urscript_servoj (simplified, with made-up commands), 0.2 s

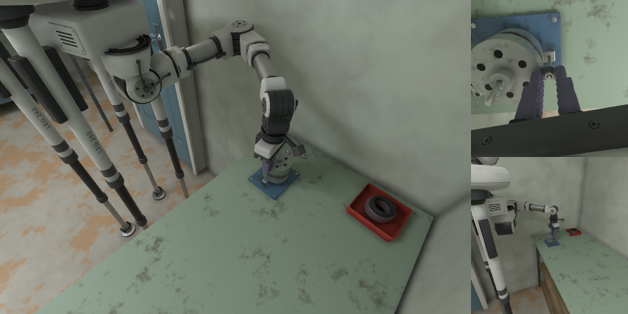R joints -65 98 90 121 84 85 -46, 655 30 110, 1 0 -100, -17 -99 0, 16. Torso joints 625. Base. Camera 751 -406 624, -29 61 -74, 90 44 1
servoj([-1.1348, 1.7117, 1.5734, 2.1160, 1.4613, 1.4899, -0.8059])
rq_move(218)
set_torso([0.625])
set_base([0.000, 0.000, 0.0000])

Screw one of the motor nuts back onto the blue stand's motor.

servoj([-1.1348, 1.7306, 1.5830, 2.1126, 1.4443, 1.4726, -1.3145])
set_base([0.000, 0.000, -0.0002])
